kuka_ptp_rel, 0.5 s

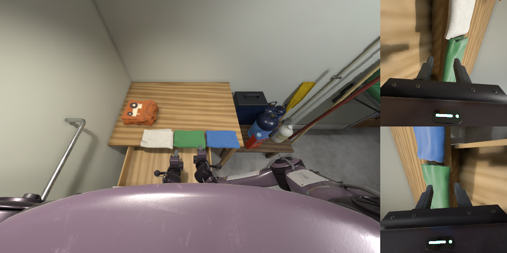R joints 31 24 -114 85 62 -56 -32, 413 -64 487, 80 -1 -60, -60 0 -80, 44. L joints -7 24 -67 91 55 -26 -64, 380 81 488, 82 0 -58, 58 0 82, 42. Torso joints 939. Base. Head 0 58. Camera 122 0 1235, 53 0 -85, 0 -100 0

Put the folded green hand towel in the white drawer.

R: PTP_REL {A1 -4.71, A2 -1.04, A3 3.97, A4 -3.40, A5 2.78, A6 5.14, A7 -4.14}
L: PTP_REL {A1 3.77, A2 -1.56, A3 0.52, A4 -4.49, A5 -2.97, A6 -0.15, A7 2.90}
